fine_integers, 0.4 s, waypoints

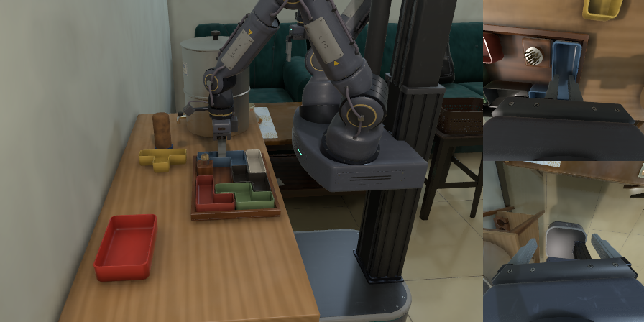R 73 -443 181, 0 1 -100, -98 -21 0, 110. L 414 103 35, 0 0 -100, 0 -100 0, 18. Base. Camera 438 1136 556, -7 -88 -46, -100 8 0
7305,-44300,18102,-24406,19706,35,11000,41436,10250,3464,-31397,-59,-25,1761,0,0,0

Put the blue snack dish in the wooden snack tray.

7285,-44290,18108,-24404,19706,33,11000,41428,10161,3493,-31398,-60,-40,862,1,-2,-5
